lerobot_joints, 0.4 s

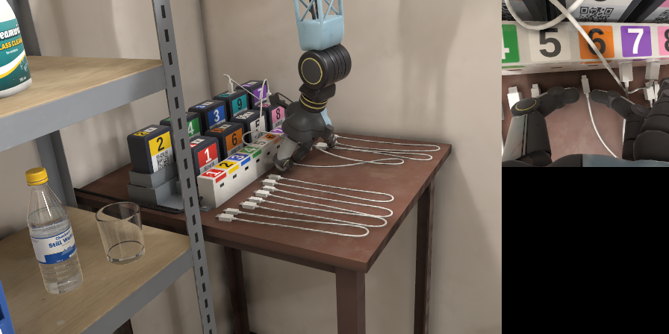R joints 20 76 -4 106 1 -29 82, 647 -270 9, 40 -22 -89, -24 -96 12, 17, tips 0 -22 159, 30 124 157, 0 19 160, -30 125 157. Torso joints 821. Base. Camera 191 822 484, 43 -82 -37, -90 -43 -9
{"j1.pos": 20.3, "j2.pos": 76.3, "j3.pos": -3.6, "j4.pos": 105.9, "j5.pos": 0.5, "j6.pos": -28.7, "j7.pos": 81.7, "grip.pos": 11, "thumb_x.pos": 0.0, "thumb_y.pos": -21.7, "thumb_z.pos": 158.6, "index_x.pos": 30.3, "index_y.pos": 124.5, "index_z.pos": 156.8, "middle_x.pos": 0.0, "middle_y.pos": 18.8, "middle_z.pos": 160.1, "ring_x.pos": -30.3, "ring_y.pos": 124.9, "ring_z.pos": 156.7, "t1.pos": 820.7, "forward.pos": 0.0, "left.pos": 0.0, "turn_left.pos": 0.0}

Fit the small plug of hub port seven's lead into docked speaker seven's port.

{"j1.pos": 20.2, "j2.pos": 76.8, "j3.pos": -3.7, "j4.pos": 105.5, "j5.pos": 0.7, "j6.pos": -28.8, "j7.pos": 81.7, "grip.pos": 9, "thumb_x.pos": 0.0, "thumb_y.pos": -18.8, "thumb_z.pos": 157.7, "index_x.pos": 30.3, "index_y.pos": 124.4, "index_z.pos": 156.9, "middle_x.pos": 0.0, "middle_y.pos": 15.3, "middle_z.pos": 160.1, "ring_x.pos": -30.3, "ring_y.pos": 125.1, "ring_z.pos": 157.1, "t1.pos": 820.4, "forward.pos": 0.0, "left.pos": 0.0, "turn_left.pos": 0.0}
